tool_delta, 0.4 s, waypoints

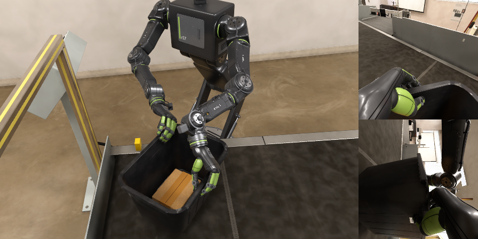R -110 784 816, -27 54 -80, 80 -34 -50, 0, tips 16 43 121, 20 54 123, 3 58 124, -13 61 122, -28 58 109. L 14 780 574, -38 72 -58, -84 -1 55, 2, tips 16 -39 122, 22 -61 126, 5 -51 121, -13 -53 122, -26 -58 108. Camera 1012, -4 64 76, 100 6 0

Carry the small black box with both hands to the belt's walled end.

R506499503500500501500t506529483i500484492m501492496r500495499l500500500 L495501506502502500498t502468483i498527487m499506497r500500500l499499500
